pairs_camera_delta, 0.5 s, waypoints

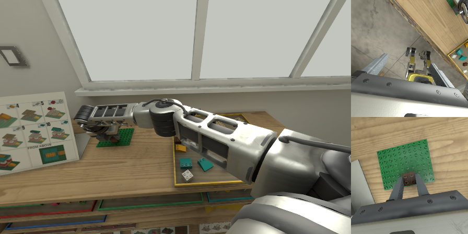R -305 101 578, -4 50 87, 100 -5 8, 31. L -347 26 69, 0 82 57, 84 -31 45, 110. Base. Head -33 35. Camera 458, 0 -82 -57

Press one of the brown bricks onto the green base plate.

R: position x=+5 y=-3 z=+8 rotation rx=-0.5 ry=+0.0 rz=+0.0 grip=-30 | base forward=+0 left=+0 turn_left=+0.0
